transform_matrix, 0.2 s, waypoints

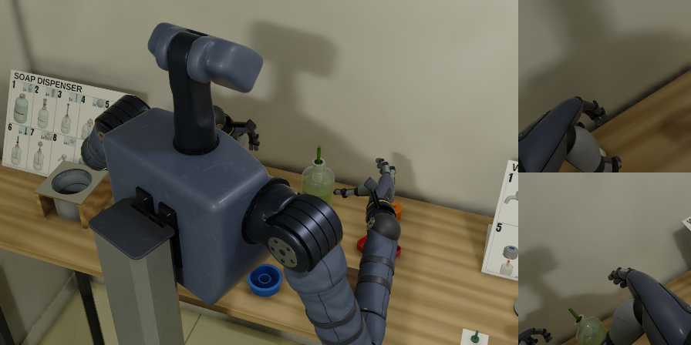R 533 -33 1120, 21 93 -31, 97 -18 14, 96, tips 15 -24 117, 21 117 117, 4 118 119, -13 118 115, -28 112 97. L 561 361 967, 9 -16 -98, -95 -31 -4, 60, tips 15 -9 124, 23 -85 125, 6 -84 125, -10 -40 66, -22 -39 60. Base. Camera -577 -716 2201, 57 52 -64, 67 -74 -1
right matrix: -0.078 0.974 0.214 0.533 0.334 -0.177 0.926 -0.033 0.939 0.144 -0.312 1.120; gripper: 0.096; thumb: 0.015 -0.024 0.117; index: 0.021 0.117 0.117; middle: 0.004 0.118 0.119; ring: -0.013 0.118 0.115; little: -0.028 0.112 0.097
left matrix: 0.299 -0.950 0.091 0.561 -0.936 -0.311 -0.163 0.361 0.183 -0.036 -0.982 0.967; gripper: 0.060; thumb: 0.015 -0.009 0.124; index: 0.023 -0.085 0.125; middle: 0.006 -0.084 0.125; ring: -0.010 -0.040 0.066; little: -0.022 -0.039 0.060
base: 0.000 0.000 0.000

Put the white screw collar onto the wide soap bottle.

right matrix: -0.016 0.969 0.247 0.546 0.358 -0.225 0.906 -0.001 0.934 0.103 -0.343 1.078; thumb: 0.015 -0.024 0.116; middle: 0.004 0.117 0.118; little: -0.029 0.114 0.094
left matrix: 0.235 -0.971 0.040 0.557 -0.968 -0.237 -0.079 0.401 0.086 -0.020 -0.996 0.937; thumb: 0.015 -0.010 0.124; middle: 0.006 -0.085 0.125; little: -0.021 -0.039 0.059
